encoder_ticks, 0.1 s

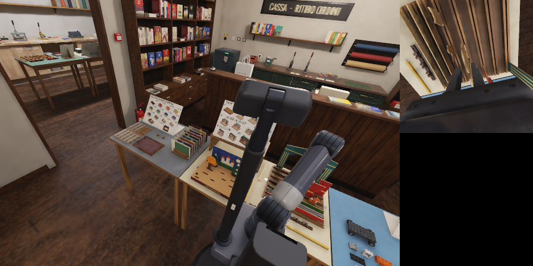R joints 22 49 69 0 62 -110, 560 -197 163, 0 1 -100, 100 -3 0, 24. Torso joints 582. Base. Camera -453 137 972, 73 36 -58, 49 -87 9
2295,2607,2834,2051,2753,799,24,582,0,0,2048

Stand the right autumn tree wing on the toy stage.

2293,2605,2837,2051,2752,800,24,582,0,0,2048
